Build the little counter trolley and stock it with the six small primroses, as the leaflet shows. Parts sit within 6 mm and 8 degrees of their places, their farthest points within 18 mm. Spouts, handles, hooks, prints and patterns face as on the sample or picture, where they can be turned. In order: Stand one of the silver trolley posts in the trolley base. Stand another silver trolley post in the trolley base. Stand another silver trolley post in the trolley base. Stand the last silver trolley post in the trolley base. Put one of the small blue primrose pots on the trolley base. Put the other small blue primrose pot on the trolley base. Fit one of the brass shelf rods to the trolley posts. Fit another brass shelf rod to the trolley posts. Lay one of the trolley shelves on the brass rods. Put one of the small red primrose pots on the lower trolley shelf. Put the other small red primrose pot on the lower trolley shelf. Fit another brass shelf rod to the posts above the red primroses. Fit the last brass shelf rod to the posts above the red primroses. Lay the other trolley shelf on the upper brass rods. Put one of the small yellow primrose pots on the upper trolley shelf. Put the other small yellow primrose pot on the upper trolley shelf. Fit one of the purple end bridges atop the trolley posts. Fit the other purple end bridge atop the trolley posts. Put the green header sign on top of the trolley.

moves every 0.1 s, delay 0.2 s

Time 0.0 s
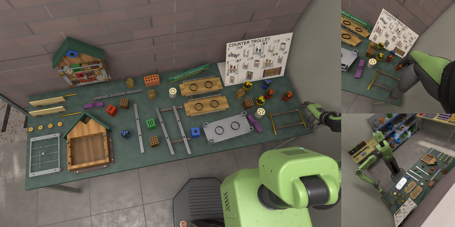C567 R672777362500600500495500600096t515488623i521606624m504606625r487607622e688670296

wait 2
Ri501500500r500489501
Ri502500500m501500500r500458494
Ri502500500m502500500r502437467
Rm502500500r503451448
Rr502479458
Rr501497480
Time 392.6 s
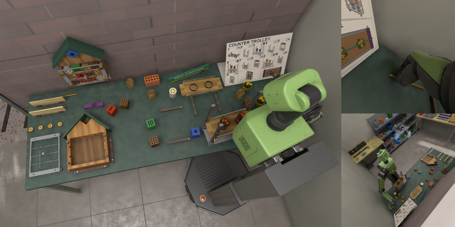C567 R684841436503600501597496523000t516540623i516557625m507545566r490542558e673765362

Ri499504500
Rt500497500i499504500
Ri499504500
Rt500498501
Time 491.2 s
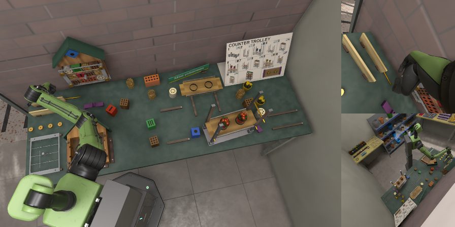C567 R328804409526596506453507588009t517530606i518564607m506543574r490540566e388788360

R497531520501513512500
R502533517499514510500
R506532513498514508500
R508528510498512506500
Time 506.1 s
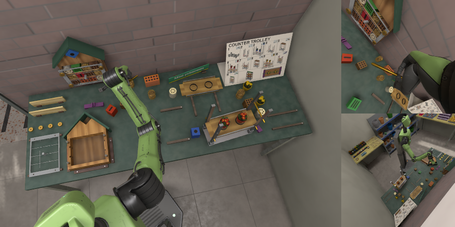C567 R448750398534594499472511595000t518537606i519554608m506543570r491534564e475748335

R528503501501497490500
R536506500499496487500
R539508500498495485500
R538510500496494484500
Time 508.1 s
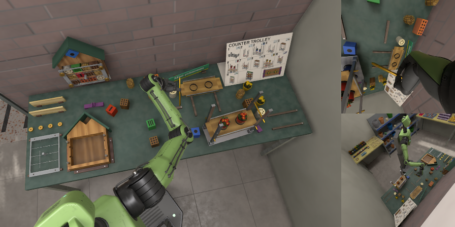C567 R517769398596529503474582550000t518537606i519554608m506543570r491534564e512747327

R529512497486494490500
R529511496486494491500
R528511497486494491500
R528511496486494492500
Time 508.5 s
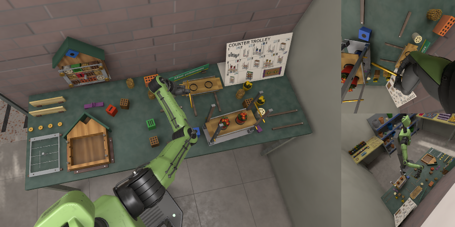C567 R529774397598516507483594530000t518537606i519554608m506543570r491534564e516746325

R527510495486495492500
R523508495488496494500
R518507496491497495500
R511505497494498497500
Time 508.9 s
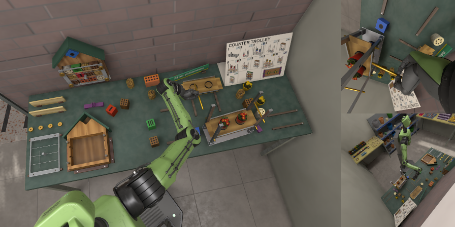C567 R541778395599507512491599509000t518537606i519554608m506543570r491534564e519746324

R506503498496498498500
hold
R501500500
hold
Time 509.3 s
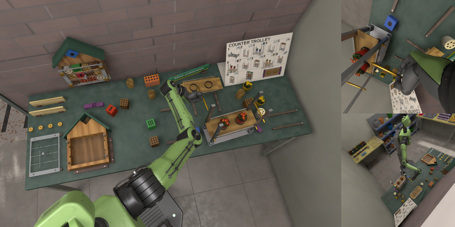C567 R545780394599505515494600502000t518537606i519554608m506543570r491534564e520746323

hold
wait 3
R500499498499501500500
R502499497498502500500
R503500497497503500500
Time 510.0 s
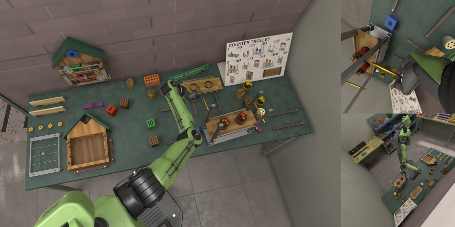C567 R545780394599505514494600502000t518537606i519554608m506543570r491534564e520746323

R503500496496503500500
R502500495497502499500
R501499495
R501499495500500499500
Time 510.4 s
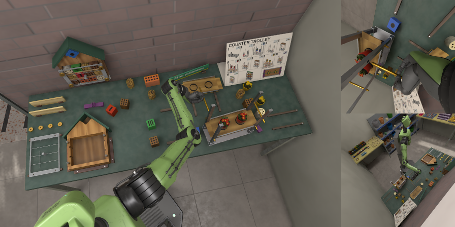C567 R546780392599505510495600497000t518537606i519554608m506543570r491534564e520745324

R502500495500500498500
R502500495
R502499495501500498500
R502499494
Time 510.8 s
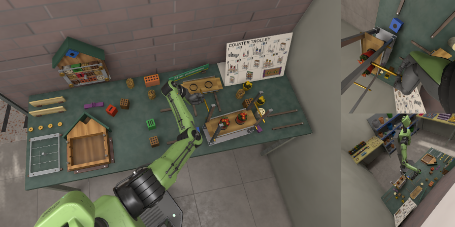C567 R547780390599503510497600497000t518537606i519554608m506543570r491534564e521746322

R502500494501501498500
R501500495
R501500496500500499500
R501500497500500499500
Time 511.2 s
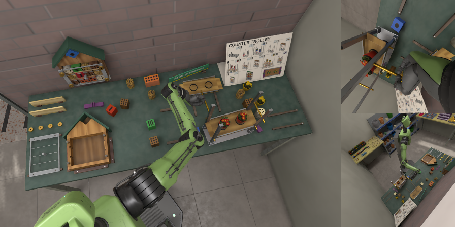C567 R547779388600501509499600499000t518537606i519554608m506543570r491534564e523746321

hold
R500499500
hold
hold
hold
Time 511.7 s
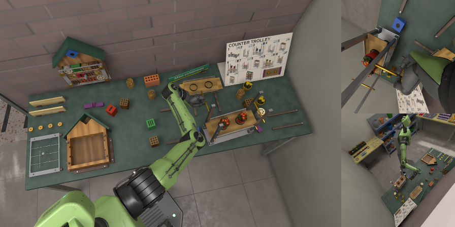C567 R548779387600500509500600499000t518537606i519554608m506543570r491534564e523746320

hold
R499500500
hold
R498500500
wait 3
R501500496500500499500
R503500492501500497500
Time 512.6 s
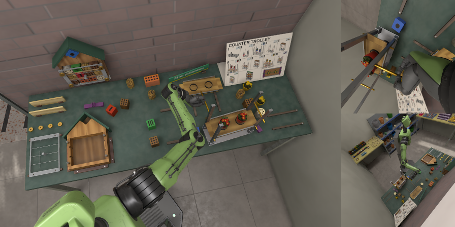C567 R547779387600500509500600499000t518537606i519554608m506543570r491534564e523746320

R505500486502500496500
R505500482502500495500
R506500481501500495500
R506499482501500495500
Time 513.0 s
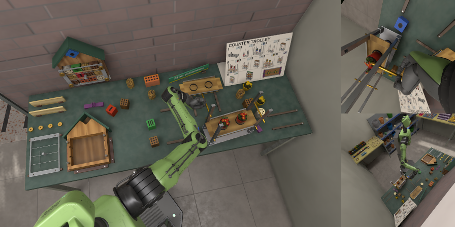C567 R549780382599494509506600501000t518537606i519554608m506543570r491534564e527746317

R506499483501500495500
R505500484502500496500
R504500487501501497500
R503500490501501498500
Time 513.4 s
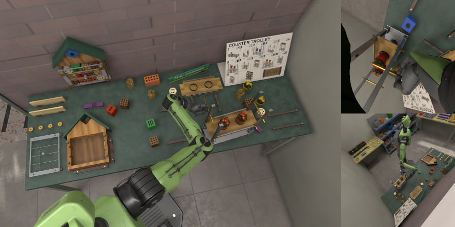C567 R551779375599487510513599503000t518537606i519554608m506543570r491534564e533745312

hold
R500500498500500499500
hold
hold
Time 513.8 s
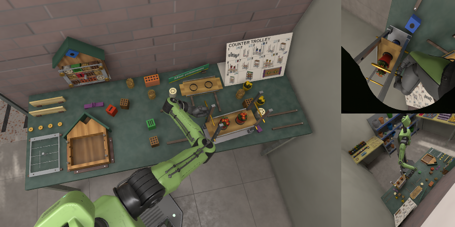C567 R552779372598485509515599503000t518537606i519554608m506543570r491534564e534744311

R500499500500500500500t500503499i500496498
Rt500501499i500499499
Rt500499500i500501500
Rt500498500i500502500
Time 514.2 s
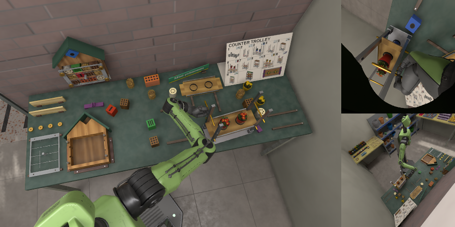C567 R552779372598484509515599503000t518537606i519554608m506543570r491534564e534744311

Rt500496501i500503500
R499500500t500495501i500505500
Rt500495501i499507500m500500502r500503501
Rt500497500m500500503r500504502
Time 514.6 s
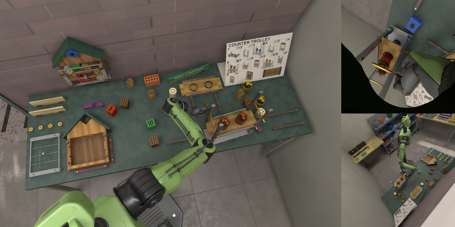C567 R552779372598484509515599503002t517533607i519558608m506543570r491534564e534744311

R500500500m500500503r500504502
hold
Rm500500501r499502501
hold
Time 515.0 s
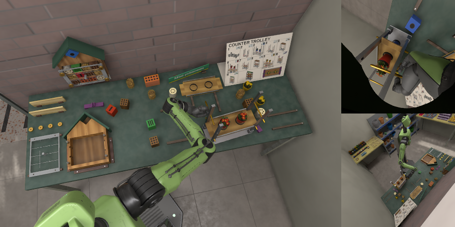C567 R552779372598485509515599503008t517530607i518563608m506543573r491539566e534744311

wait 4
R500500503498500500500
R500501505496501501500
R500502508494502502500
R499502510493503503500
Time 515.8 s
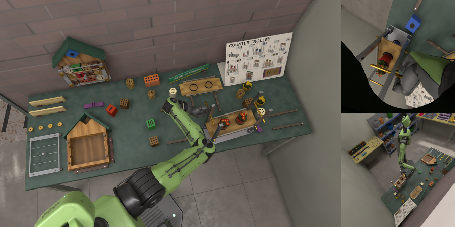C567 R552779373598485509515599501008t517530607i518563608m506543574r490540566e533745312

R497502513493502504500
R496502516494501506500
R495502519496501507500
R494502520498501507500
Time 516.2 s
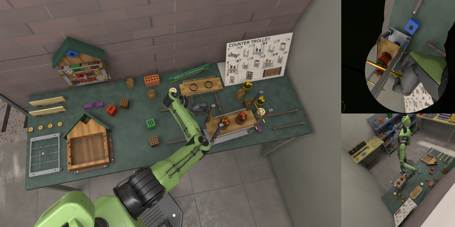C567 R552780378599491507509599491008t517530607i518563608m506543574r490540566e527746317

R494502517499500506500
R496501511499500504500
R498500505499500502500
hold
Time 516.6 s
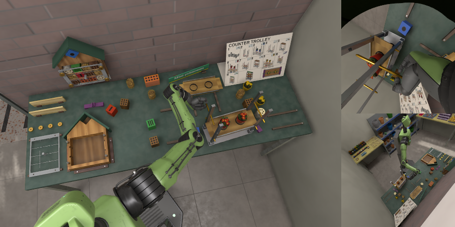C567 R550781385600500506500599488008t517530607i518563608m506543574r490540566e522746321

hold
Rt500504500i500495500
Rt500505500
Ri500495500
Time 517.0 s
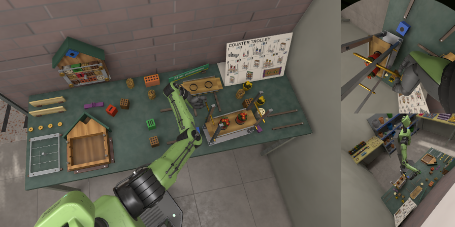C567 R549782386600502506498599487008t517530607i518563608m506543574r490540566e520746322

Ri501494500
hold
Rt500502500i501494500
Rt501502498i501496497
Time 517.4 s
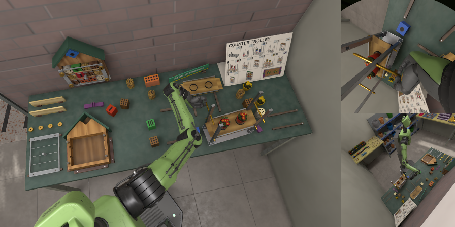C567 R549782386600502506498599487000t517535607i519556609m506543574r490540566e520746322

Rt501510493i502489492m500500498r500500497
Rt503518488i504484487m500500497
Rt502519488i503483487m500500497r500500497
Rt503521487i504481486m500500497r500500497
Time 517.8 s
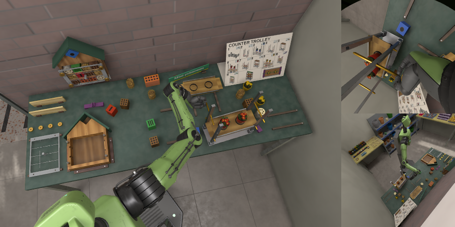C567 R549782386600502506498599487000t518536605i520553607m506543572r490540564e520746322

Rm500500497
Rm500500497r500500497
Rm500500497r500501497
hold
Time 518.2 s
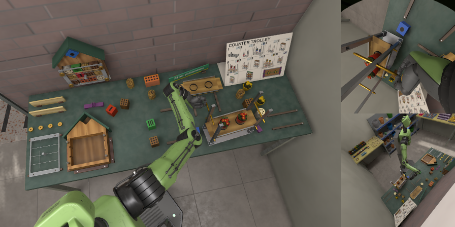C567 R549782386600502506499599487000t518537606i519553608m506543568r490540561e520746322

Ri505480485m500500497r500501497
hold
hold
R500500501i505481484m500501498r500501499
